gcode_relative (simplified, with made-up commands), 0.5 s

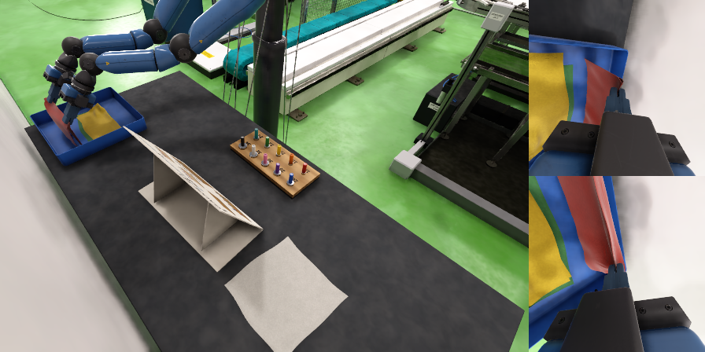R 812 -193 132, 69 7 -72, 71 7 70, 2. L 794 -22 133, 69 7 -72, 72 8 69, 2. Base. Camera 750 1059 786, -42 -51 -75, -79 61 3

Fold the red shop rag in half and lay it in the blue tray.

T1 G91 G1 X-32.4 Y-2.5 Z-23.5 A0.0 B1.7 C0.0 S0.0
T2 G91 G1 X-33.2 Y-2.7 Z-23.3 A0.4 B1.6 C0.0 S0.0
